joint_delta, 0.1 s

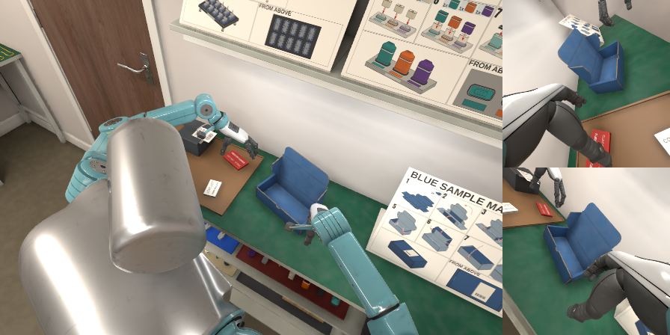R joints 77 44 -73 120 56 -71 48, 472 -102 957, -6 6 -100, 88 48 -3, 62, tips 15 8 125, 21 85 125, 4 85 125. L joints 57 56 -45 94 85 -64 -25, 540 283 932, 2 -2 -100, -64 77 -3, 96, tips 15 12 123, 21 -104 125, 4 -106 125. Torso joints 293. Base. Camera 17 -292 1741, 48 46 -75, 72 -69 3

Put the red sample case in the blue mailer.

R500500500500500500500501t500500500i500500500m500500500 L539449503345606400184500t500501500i500498500m500500500 B500500500
